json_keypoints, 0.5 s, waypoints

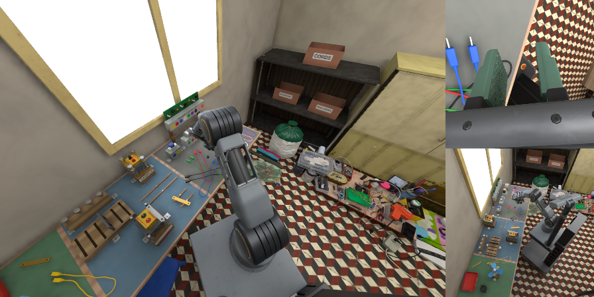R 541 -96 119, -13 -57 -81, -37 -73 57, 32. Base. Camera 12 134 763, 61 -27 -75, -41 -91 0
{"arm": {"points": [556.4, -27.6, 216.8, 550.8, -76.9, 104.5, 531.2, -115.1, 134.4]}, "base": [0.0, 0.0, 0.000]}

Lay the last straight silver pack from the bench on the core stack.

{"arm": {"points": [634.4, -217.4, 180.3, 648.8, -198.4, 59.8, 618.8, -241.2, 60.8]}, "base": [0.3, 0.0, -0.001]}
